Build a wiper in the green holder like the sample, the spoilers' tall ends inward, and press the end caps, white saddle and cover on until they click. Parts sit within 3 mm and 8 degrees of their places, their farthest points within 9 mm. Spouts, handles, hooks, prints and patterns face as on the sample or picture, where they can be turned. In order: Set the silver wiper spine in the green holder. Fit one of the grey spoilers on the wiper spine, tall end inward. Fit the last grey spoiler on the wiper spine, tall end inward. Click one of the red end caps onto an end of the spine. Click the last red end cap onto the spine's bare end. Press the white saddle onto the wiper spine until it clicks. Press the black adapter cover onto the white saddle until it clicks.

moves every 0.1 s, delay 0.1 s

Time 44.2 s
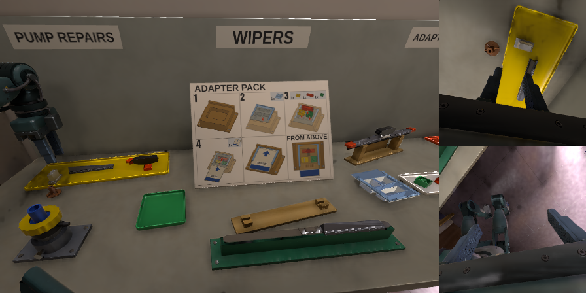C530 R596535254500600499591500459110e605492181 L384574365501600500476500597035e383542293 E524529

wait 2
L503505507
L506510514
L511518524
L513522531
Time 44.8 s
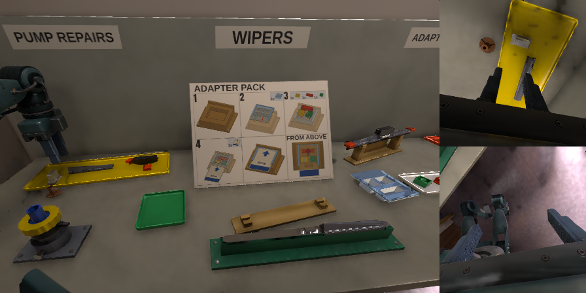C530 R596535254500600499591500459110e605492181 L385576369501600500476500597035e384541295 E524529

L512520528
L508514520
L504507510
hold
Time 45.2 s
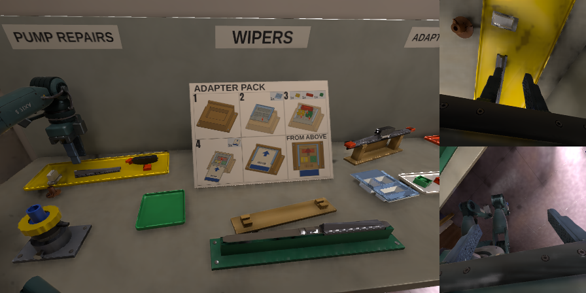C530 R596535254500600499591500459110e605492181 L390584379501600500476500597035e390540304 E524529

hold
hold
L507499497500499500492
L516499494
L528500490500498500500
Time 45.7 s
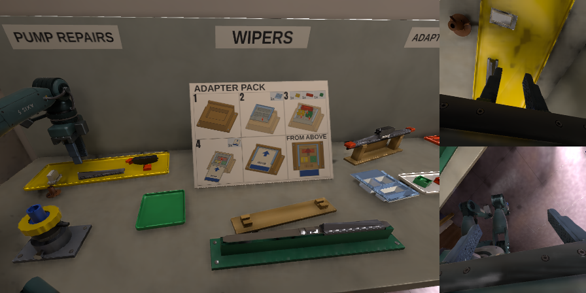C530 R596535254500600499591500459110e605492181 L391584379501600500476500597035e391540304 E524529

L534501487
L530503488500498500500
L521506491
L510514496499499500500
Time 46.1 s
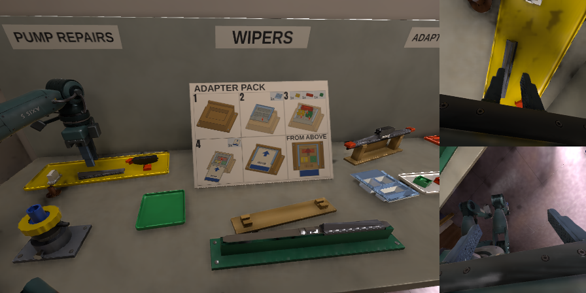C530 R596535254500600499591500459110e605492181 L403584374500600500474500596027e388541301 E524529

L503520499
L500521500
L500517500
L500510500
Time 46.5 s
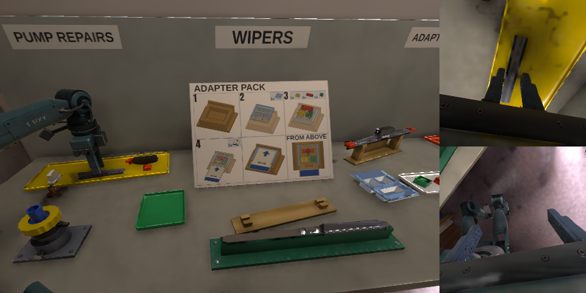C530 R596535254500600499591500459110e605492181 L405591373500600500473500596027e388543300 E524529

hold
hold
L500500500500500500482
hold
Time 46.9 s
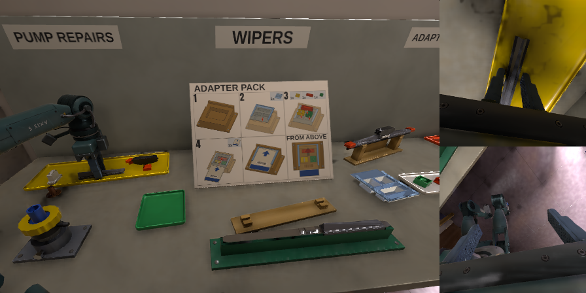C530 R596535254500600499591500459110e605492181 L406594373500600499473501596027e388543300 E524529

hold
hold
hold
hold
L500490500
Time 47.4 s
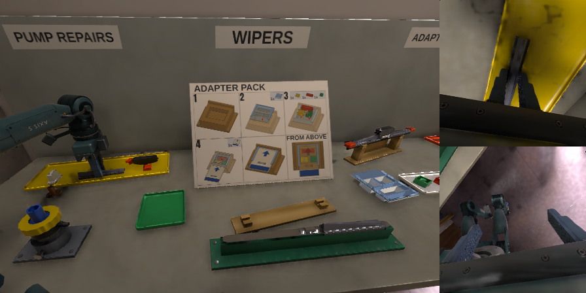C530 R596535254500600499591500459110e605492181 L406594373500600499473501596019e388543300 E524529

L501479499500502500500
L506467494500508500500
L513462488500516500500
L522467481500526500500
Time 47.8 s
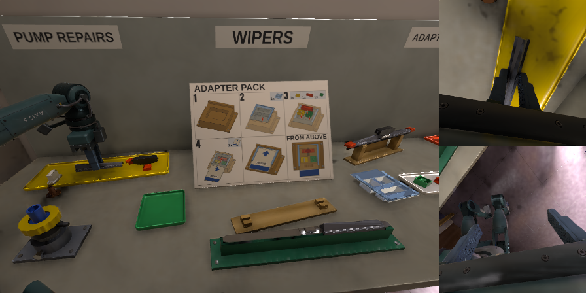C530 R596535254500600499591500459110e605492181 L407584371500600500480500598019e388542300 E524529

L529479475500535500500
L532490472500540500500
L533497471499541500500
L534500471499541500500
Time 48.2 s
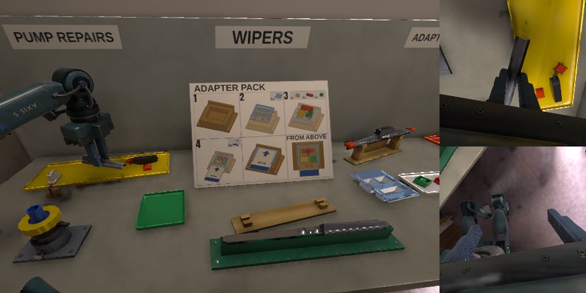C530 R596535254500600499591500459110e605492181 L419576361500600501530500595019e386542297 E524529

L534501471499540500500
L533500471500540500500
L533500471500540500500
L533500471500541500500
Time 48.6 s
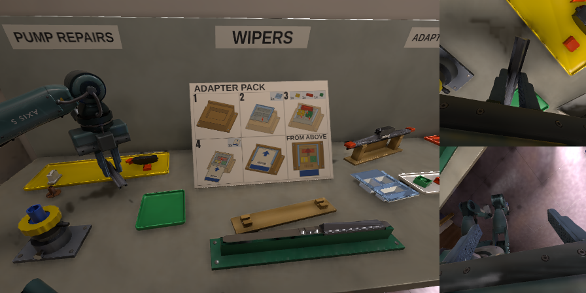C530 R596535254500600499591500459110e605492181 L433576349499600501578500563019e384542295 E524529

L534500471499541500500
Re500500500 L533500471499540500500e504494506
L533500471499540500500
L533500472500541499500
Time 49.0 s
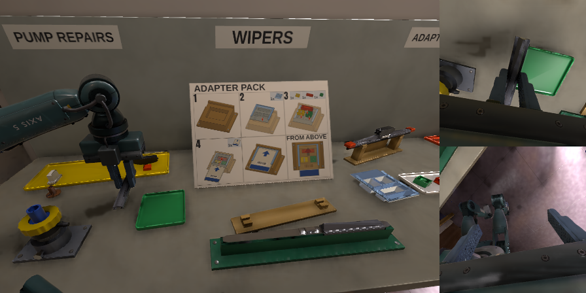C530 R596535254500600499591500459110e605492181 L447576337499600501600501509019e385541297 E524529

L533501472500541500500
L534500471500540500500
L534500471499540500500
L533500471499540500500e517490519
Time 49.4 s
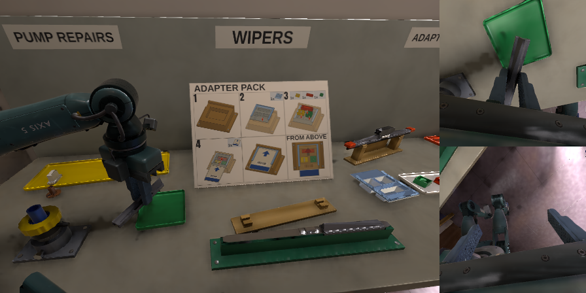C530 R596535254500600499591500459110e605492181 L461576325499600502588502453019e389539302 E524529

L533500471499540499500e521489520
L533501471500540499500e524488521
L533503472500540500500e527488523
L529506475500536500500
